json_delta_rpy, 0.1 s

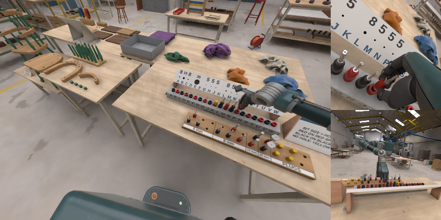R 622 -316 109, 1 -1 -100, 97 -26 1, 8, tips 15 33 124, 24 60 125, 6 52 124, -10 43 56, -22 42 51. Base. Camera 127 11 614, 59 13 -79, 22 -98 0

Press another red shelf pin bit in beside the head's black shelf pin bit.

{"arm": {"position": {"x": -0.7, "y": -1.3, "z": -1.5}, "rotation": {"roll": 0.3, "pitch": -0.9, "yaw": 0.2}, "grip": 0.00, "thumb": {"thumb_x": 0.0, "thumb_y": 1.1, "thumb_z": -1.1}, "index": {"index_x": 0.4, "index_y": -1.1, "index_z": -1.0}, "middle": {"middle_x": 0.1, "middle_y": -0.9, "middle_z": -1.0}}}
